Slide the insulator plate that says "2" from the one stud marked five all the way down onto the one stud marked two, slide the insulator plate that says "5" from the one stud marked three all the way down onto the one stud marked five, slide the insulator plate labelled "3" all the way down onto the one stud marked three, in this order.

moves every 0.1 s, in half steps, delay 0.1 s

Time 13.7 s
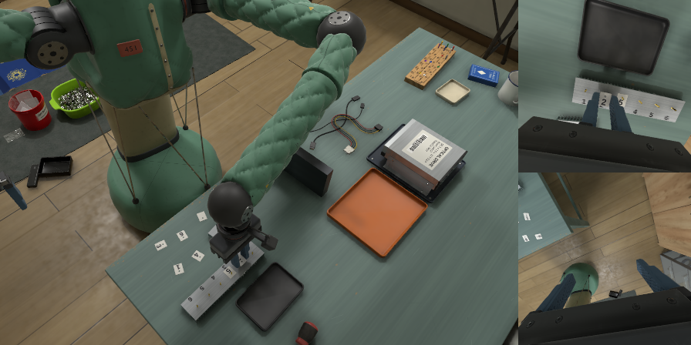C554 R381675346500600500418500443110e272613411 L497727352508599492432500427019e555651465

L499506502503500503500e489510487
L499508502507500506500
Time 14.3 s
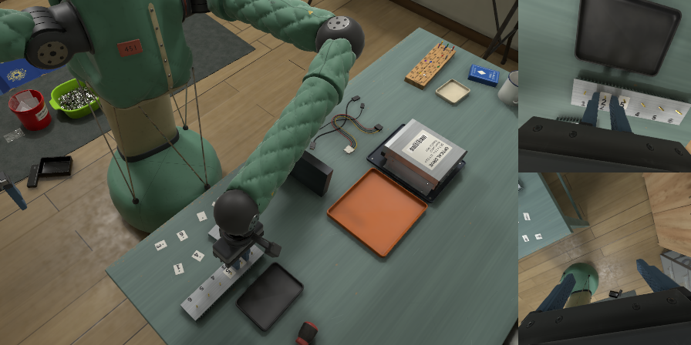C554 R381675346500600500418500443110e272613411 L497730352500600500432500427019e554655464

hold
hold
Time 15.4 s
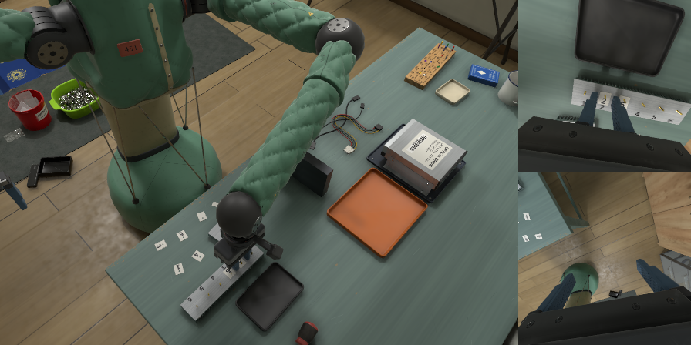C554 R381675346500600500418500443110e272613411 L497727352500600500432500427025e554654464

L471474470
L469490469
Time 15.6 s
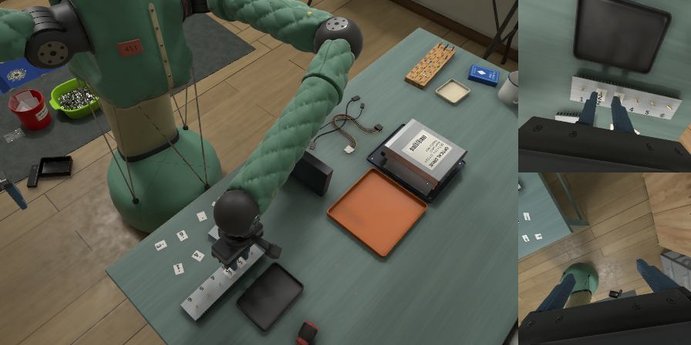C554 R381675346500600500418500443110e272613411 L494725348500600500432500427025e551654461

L480506480500498500500e467510469
L492508492e478508480
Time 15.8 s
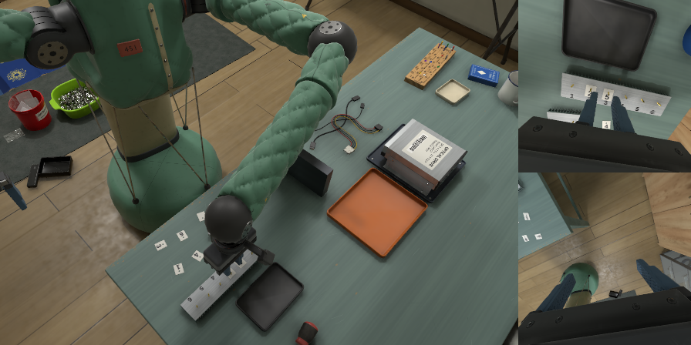C554 R381675346500600500418500443110e272613411 L492726346500600500432500426025e548654459

Le487510486
hold
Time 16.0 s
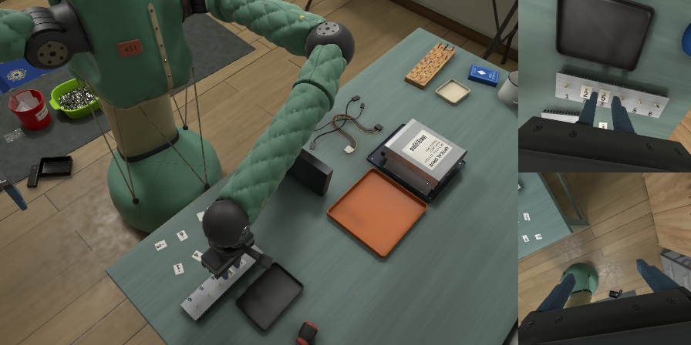C554 R381675346500600500418500443110e272613411 L492726345500600500433500426025e548654458

hold
L499508502
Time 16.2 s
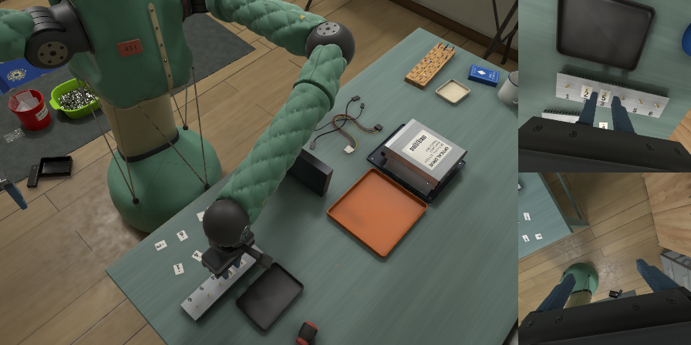C554 R381675346500600500418500443110e272613411 L492726345500600500433500426025e548654458

L499518502
L499522504
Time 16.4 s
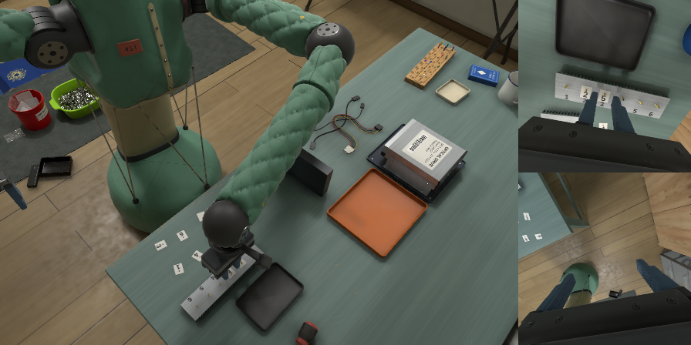C554 R381675346500600500418500443110e272613411 L491728345500600500433500426025e548655458

L501518504
hold
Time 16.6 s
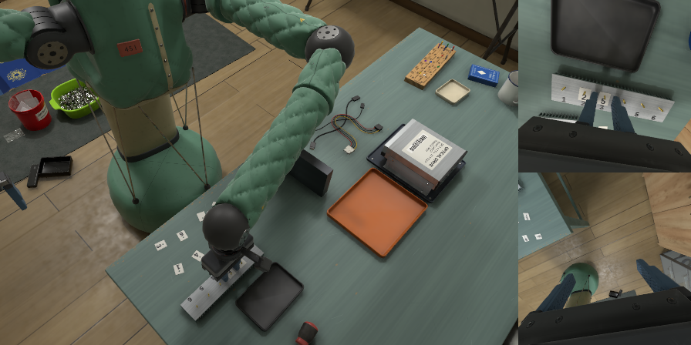C554 R381675346500600500418500443110e272613411 L491730345500600500433500426025e548656458

hold
L499502502
hold
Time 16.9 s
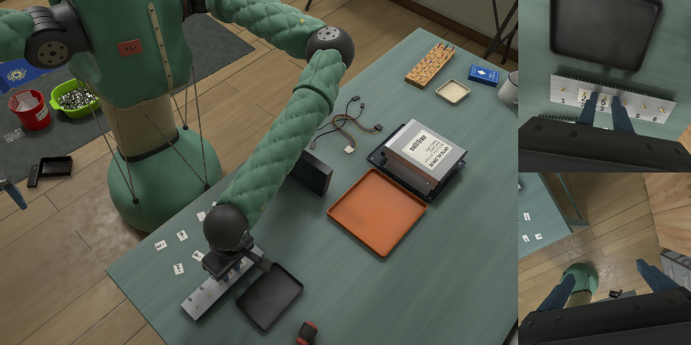C554 R381675346500600500418500443110e272613411 L491730345500600500433500426025e548657458

L499502502500500500497
hold
hold
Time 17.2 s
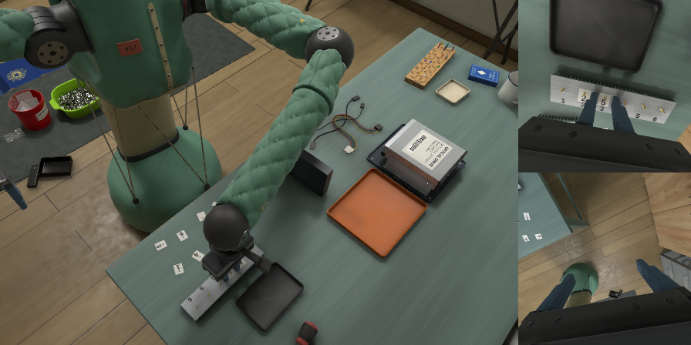C554 R381675346500600500418500443110e272613411 L491730345500600500433500426022e548657458

L501502502500500500497
hold
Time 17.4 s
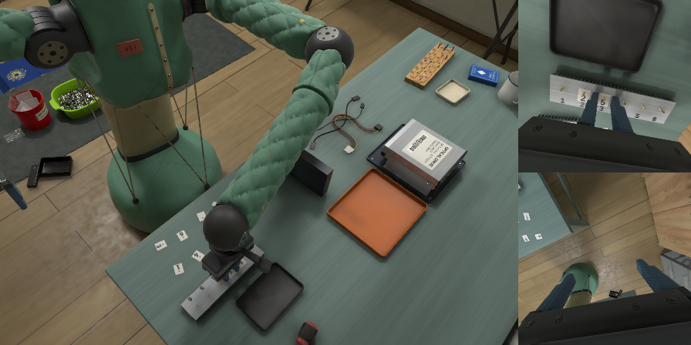C554 R381675346500600500418500443110e272613411 L491730345500600500433500426019e548657458

L501502502500500500497
hold
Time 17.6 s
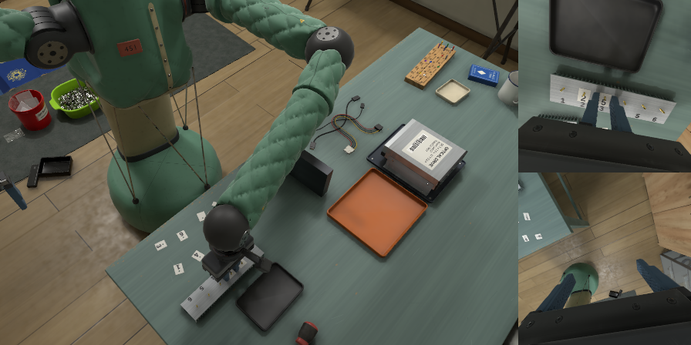C554 R381675346500600500418500443110e272613411 L491730345500600500433500426019e548657458

hold
L499502502498500499496
L499500502497500497509
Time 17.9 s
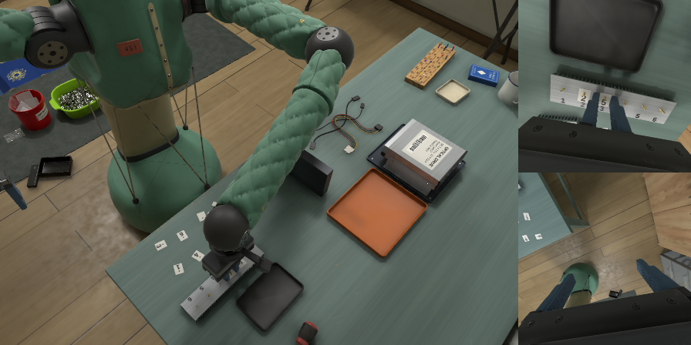C554 R381675346500600500418500443110e272613411 L491730345500600500433500426019e548657458

L499500502495500495500
L501500502492500492500
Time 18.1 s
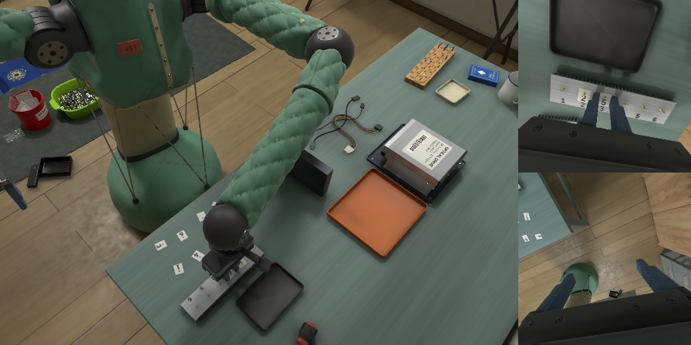C554 R381675346500600500418500443110e272613411 L491730345501600499433500426019e548656458

L501498504487500486500
L501498504482500481500e492480498
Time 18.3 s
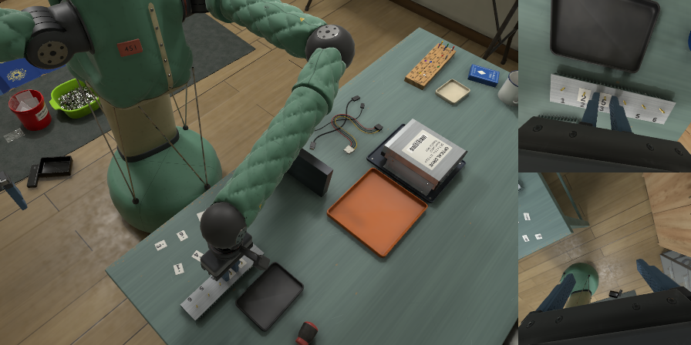C554 R381675346500600500418500443110e272613411 L491730345505600496433500426019e548654459

L499498502479500478500
L499498504477500475500
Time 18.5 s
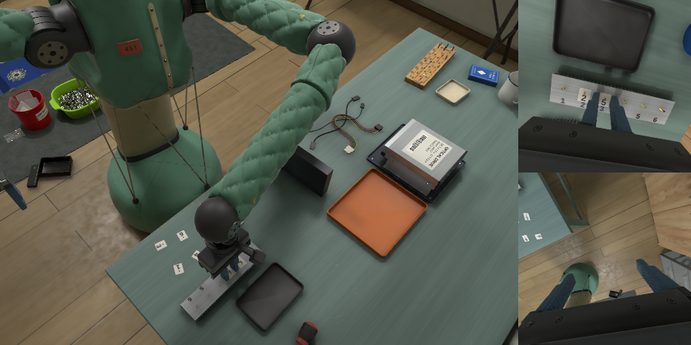C554 R381675346500600500418500443110e272613411 L491730345512599489433500426019e548650459

L499498504477500475500
L499498504485500486500e487486493
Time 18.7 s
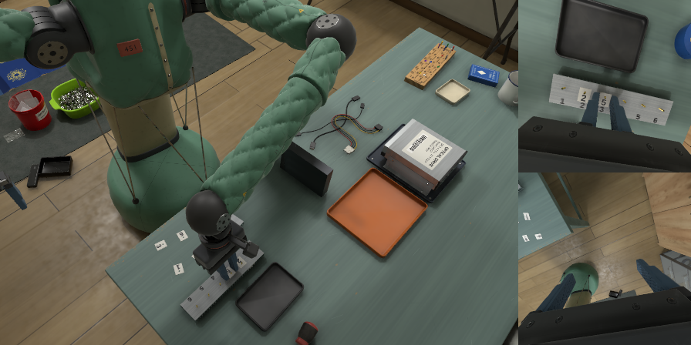C554 R381675346500600500418500443110e272613411 L491730345521596481433500426019e547647460

hold
L501500502500500500500
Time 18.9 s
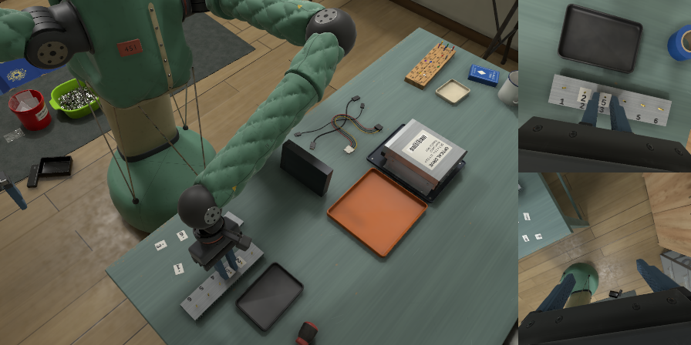C554 R381675346500600500418500443110e272613411 L491730345525594477433500426019e547645460

hold
L501500502501500502500
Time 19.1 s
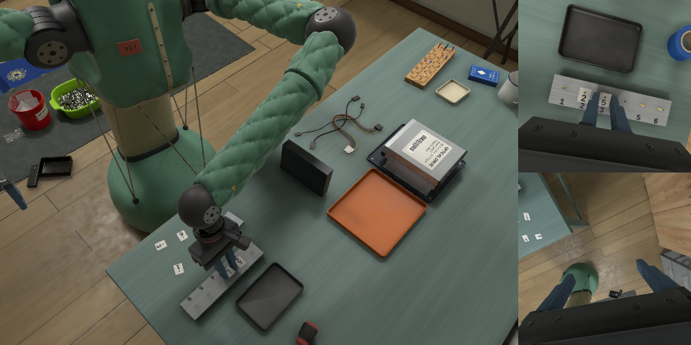C554 R381675346500600500418500443110e272613411 L491730345525594477433500426019e547645460

L501496502510500511500
L501492502519500522500
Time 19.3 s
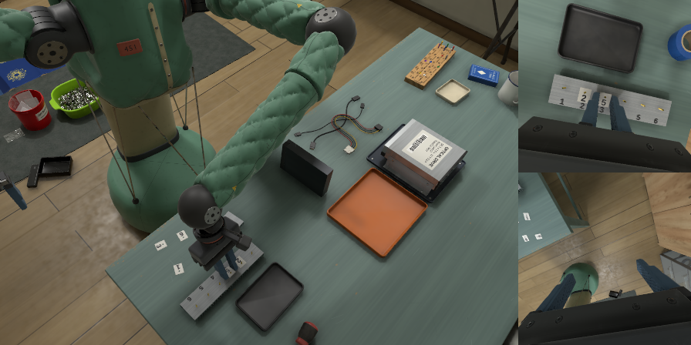C554 R381675346500600500418500443110e272613411 L491730345522595480433500426019e547647460

L502486501524500527500
L502480501523500525500
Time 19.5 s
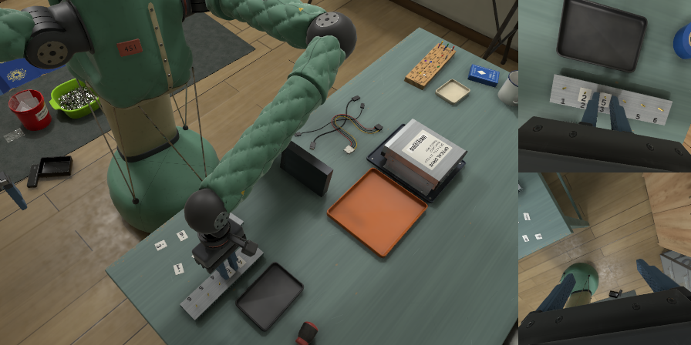C554 R381675346500600500418500443110e272613411 L491729345513598488433500426019e548650459

L501474502514500516500e489516487
L498470501
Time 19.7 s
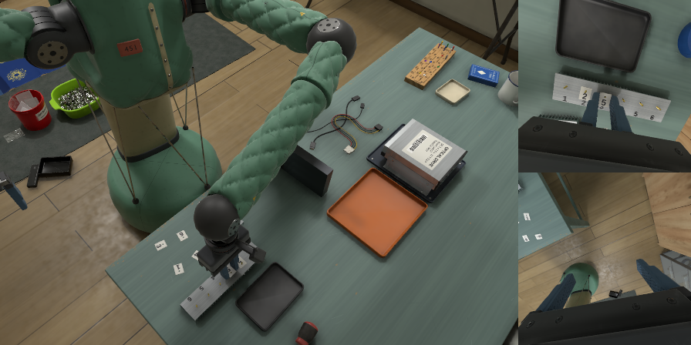C554 R381675346500600500418500443110e272613411 L492727345506600494433500426019e548651459

L487470493
L476478479
